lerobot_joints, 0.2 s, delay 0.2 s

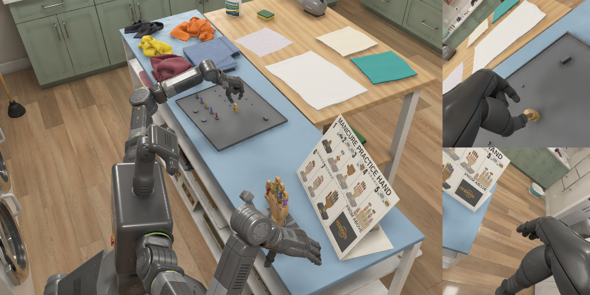R joints 157 69 -87 94 -83 108 -154, 412 -398 323, 0 0 -100, 100 0 0, 96, tips 15 -12 123, 21 106 124, 4 106 125, -13 107 122, -28 104 102. L joints 124 84 -96 81 80 -65 14, 532 603 77, 6 2 -100, -96 -28 -6, 12, tips 15 -28 124, 15 -66 125, 6 -44 74, -10 -40 66, -21 -39 60. Torso joints 146. Base. Camera 146 -986 1296, 14 72 -68, 97 -24 -5
{"right_j1.pos": 156.5, "right_j2.pos": 69.4, "right_j3.pos": -86.8, "right_j4.pos": 94.0, "right_j5.pos": -82.5, "right_j6.pos": 108.1, "right_j7.pos": -153.9, "right_grip.pos": 100, "right_thumb_x.pos": 15.0, "right_thumb_y.pos": -12.1, "right_thumb_z.pos": 123.1, "right_index_x.pos": 21.1, "right_index_y.pos": 105.7, "right_index_z.pos": 124.2, "right_middle_x.pos": 4.0, "right_middle_y.pos": 106.3, "right_middle_z.pos": 125.3, "right_ring_x.pos": -12.5, "right_ring_y.pos": 106.7, "right_ring_z.pos": 121.6, "right_little_x.pos": -28.1, "right_little_y.pos": 104.4, "right_little_z.pos": 102.2, "left_j1.pos": 123.7, "left_j2.pos": 84.1, "left_j3.pos": -95.9, "left_j4.pos": 80.9, "left_j5.pos": 80.5, "left_j6.pos": -65.2, "left_j7.pos": 13.7, "left_grip.pos": 12, "left_thumb_x.pos": 15.0, "left_thumb_y.pos": -27.8, "left_thumb_z.pos": 124.3, "left_index_x.pos": 15.5, "left_index_y.pos": -65.9, "left_index_z.pos": 125.0, "left_middle_x.pos": 6.3, "left_middle_y.pos": -43.5, "left_middle_z.pos": 73.7, "left_ring_x.pos": -9.8, "left_ring_y.pos": -40.0, "left_ring_z.pos": 66.1, "left_little_x.pos": -21.3, "left_little_y.pos": -38.7, "left_little_z.pos": 59.6, "t1.pos": 145.7, "forward.pos": 0.0, "left.pos": 0.0, "turn_left.pos": 0.0}

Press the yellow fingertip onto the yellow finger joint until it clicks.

{"right_j1.pos": 156.4, "right_j2.pos": 69.5, "right_j3.pos": -86.8, "right_j4.pos": 94.1, "right_j5.pos": -82.5, "right_j6.pos": 108.0, "right_j7.pos": -153.9, "right_grip.pos": 100, "right_thumb_x.pos": 14.9, "right_thumb_y.pos": -12.0, "right_thumb_z.pos": 123.1, "right_index_x.pos": 21.1, "right_index_y.pos": 105.6, "right_index_z.pos": 124.3, "right_middle_x.pos": 3.9, "right_middle_y.pos": 106.3, "right_middle_z.pos": 125.3, "right_ring_x.pos": -12.6, "right_ring_y.pos": 106.7, "right_ring_z.pos": 121.6, "right_little_x.pos": -28.2, "right_little_y.pos": 104.3, "right_little_z.pos": 102.2, "left_j1.pos": 123.0, "left_j2.pos": 84.5, "left_j3.pos": -96.3, "left_j4.pos": 81.0, "left_j5.pos": 80.4, "left_j6.pos": -64.0, "left_j7.pos": 13.7, "left_grip.pos": 12, "left_thumb_x.pos": 14.9, "left_thumb_y.pos": -27.8, "left_thumb_z.pos": 123.8, "left_index_x.pos": 15.4, "left_index_y.pos": -65.6, "left_index_z.pos": 124.9, "left_middle_x.pos": 6.2, "left_middle_y.pos": -43.7, "left_middle_z.pos": 73.9, "left_ring_x.pos": -9.9, "left_ring_y.pos": -39.6, "left_ring_z.pos": 65.8, "left_little_x.pos": -21.1, "left_little_y.pos": -38.7, "left_little_z.pos": 59.7, "t1.pos": 146.1, "forward.pos": -0.1, "left.pos": -0.1, "turn_left.pos": 0.0}
